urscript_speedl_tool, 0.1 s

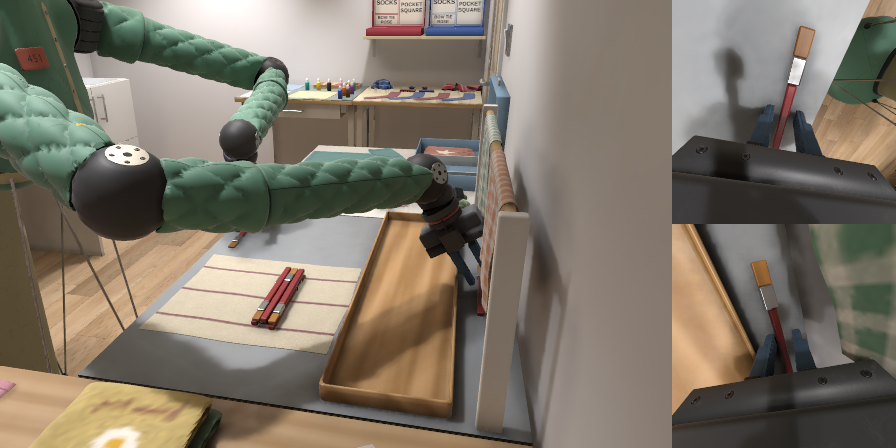R 255 462 880, 52 85 -12, 82 -53 -22, 24. L -217 481 1167, -1 100 -1, -98 0 19, 28. Base. Camera 494, 0 38 93, 100 1 0

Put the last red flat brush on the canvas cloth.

speedl(in_tool([-0.006, 0.003, 0.011, 0.00, 0.00, 0.00]), a=5) # right
rq_move(201) # right
speedl(in_tool([0.000, 0.000, 0.000, 0.00, 0.00, 0.00]), a=5) # left
rq_move(192) # left
set_base([0.000, 0.000, 0.00])
